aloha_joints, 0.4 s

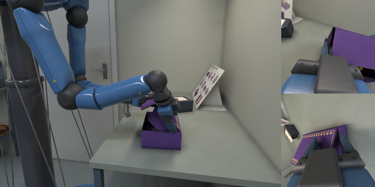R joints 4 16 93 29 -90 12, 595 -140 113, 32 47 -83, -9 -85 -52, 75. L joints -34 -12 102 -67 -37 74, 527 59 123, 97 0 -22, 2 -100 5, 7. Torso joints 727. Base. Camera 528 -884 412, -9 97 -24, 100 9 0
[-0.602, -0.208, 1.785, -1.177, -0.645, 1.295, 0.07, 0.064, 0.271, 1.625, 0.508, -1.563, 0.204, 0.80, 0.727, 0.000, 0.000, 0.000]

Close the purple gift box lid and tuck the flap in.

[-0.726, -0.354, 1.942, -1.153, -0.720, 1.277, 0.00, 0.029, 0.276, 1.612, 0.434, -1.560, 0.205, 0.80, 0.726, 0.000, 0.000, 0.000]
